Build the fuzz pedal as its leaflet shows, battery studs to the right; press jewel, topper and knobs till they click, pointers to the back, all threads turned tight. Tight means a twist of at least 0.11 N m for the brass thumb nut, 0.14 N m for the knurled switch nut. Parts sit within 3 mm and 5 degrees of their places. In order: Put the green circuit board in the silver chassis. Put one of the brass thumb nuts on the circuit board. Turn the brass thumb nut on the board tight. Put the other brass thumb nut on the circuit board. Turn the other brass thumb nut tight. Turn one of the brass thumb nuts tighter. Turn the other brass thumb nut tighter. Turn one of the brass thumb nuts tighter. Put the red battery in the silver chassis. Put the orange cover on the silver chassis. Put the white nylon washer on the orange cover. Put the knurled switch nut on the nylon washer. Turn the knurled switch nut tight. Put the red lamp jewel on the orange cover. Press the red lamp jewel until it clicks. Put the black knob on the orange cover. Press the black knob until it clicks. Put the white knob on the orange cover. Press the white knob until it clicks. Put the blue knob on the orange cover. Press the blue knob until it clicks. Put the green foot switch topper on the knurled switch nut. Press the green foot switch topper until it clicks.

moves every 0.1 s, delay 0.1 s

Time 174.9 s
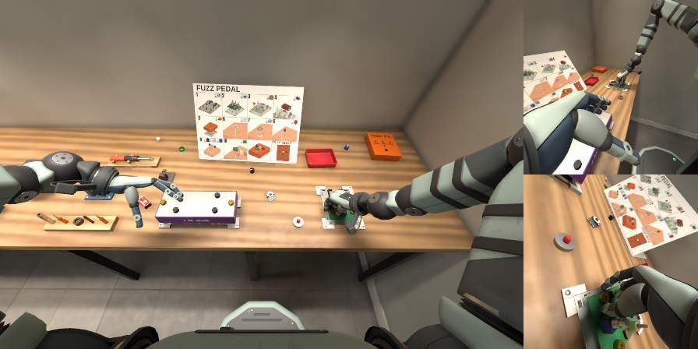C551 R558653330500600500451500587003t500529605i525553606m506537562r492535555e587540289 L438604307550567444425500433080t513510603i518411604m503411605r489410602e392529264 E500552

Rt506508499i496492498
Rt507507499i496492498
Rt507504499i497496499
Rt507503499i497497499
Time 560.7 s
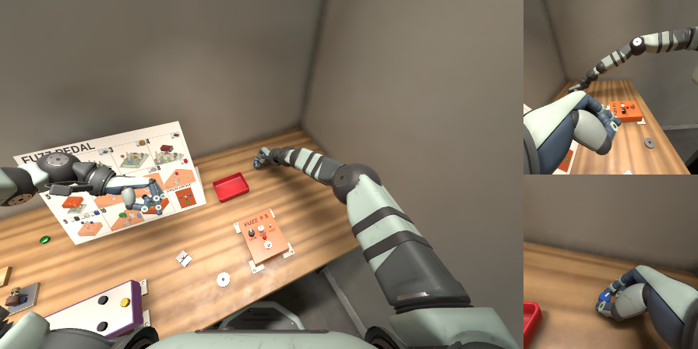C551 R493657389443582498497500600006t512526605i513552606m505537560r492533554e547583307 L438603305550567445425501433000t518463567i515460604m505464562r491466556e395527265 E500552

Rt501512496m500500497
Rr500500498
Rm500500497r500500498
hold
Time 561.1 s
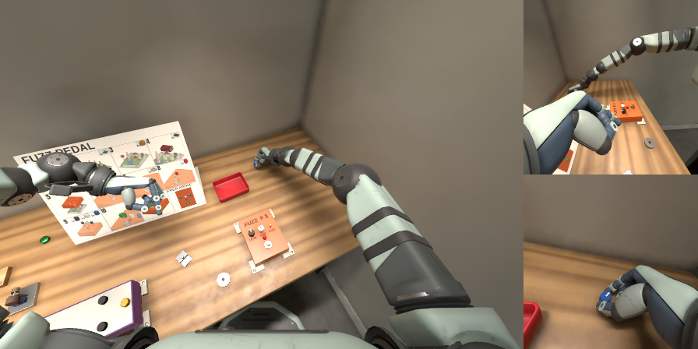C551 R493657389443582498497500600005t512526604i513552605m505537557r492534552e547583307 L438603305550567445425501433000t518463567i515460604m505464562r491466556e395527265 E500552

Rm500500497r500500498
R501498499
R501495499m500500498r500501498
R501492498
R502489498m500501498r500501498
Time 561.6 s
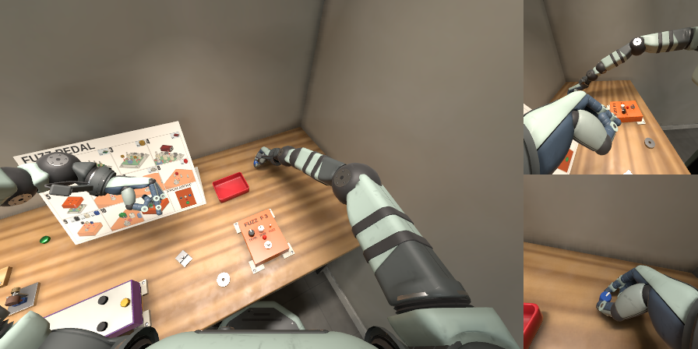C551 R493656389443582498497500600005t512526604i513552605m505537554r492534549e547582307 L438603305550567445425501433000t518463567i515460604m505464562r491466556e395527265 E500552

R502484497
R501478496
R503475488500497500500
R506474473500493500500r500501499
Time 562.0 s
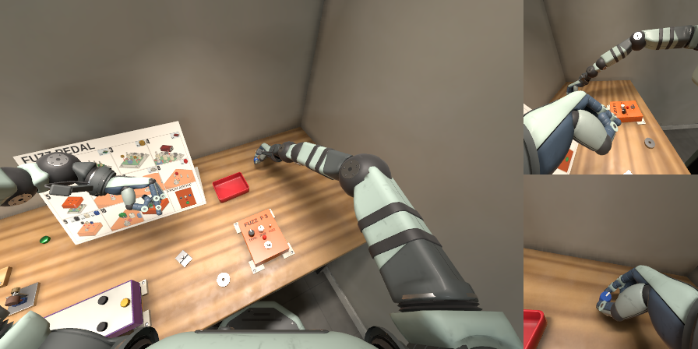C551 R493649388443582498497500600006t512526604i513552605m505538553r492535548e551572308 L438603305550567445425501433000t518463567i515460604m505464562r491466556e395527265 E500552

R509476461500490501500
R510481456500489501500e531469493
R509486454500488500500e528476492
R509489452499487500500
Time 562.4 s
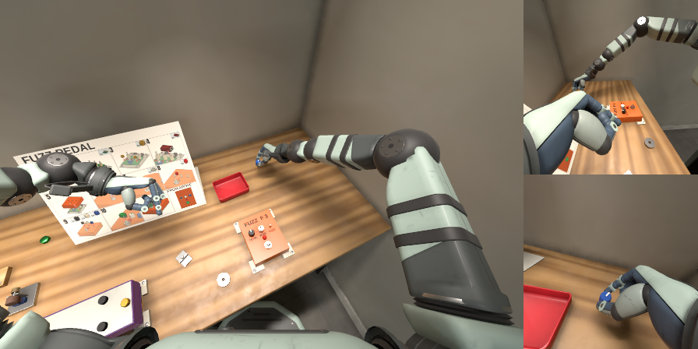C551 R496640371444582490482499598006t512526604i513552605m505538553r492536547e564557305 L438603305550567445425501433000t518463567i515460604m505464562r491466556e395527265 E500552

R509492452499487500500
R509493451500487500500
R510494451500487500500
R510494451499486501500
